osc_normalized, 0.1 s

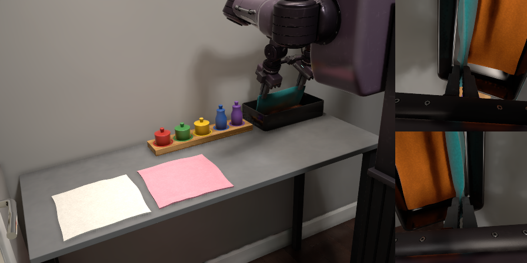R 587 -243 116, 38 0 -93, 93 -1 38, 4. L 589 -58 117, 38 0 -93, -93 0 -38, 4. Base. Camera -655 836 646, 83 -39 -41, -45 -89 -7

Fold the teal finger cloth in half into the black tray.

[-0.036, 0.000, -0.022, 0.000, 0.036, 0.000, 0.93, -0.036, 0.000, -0.023, 0.001, 0.035, 0.000, 0.92, 0.000, 0.000, 0.000]
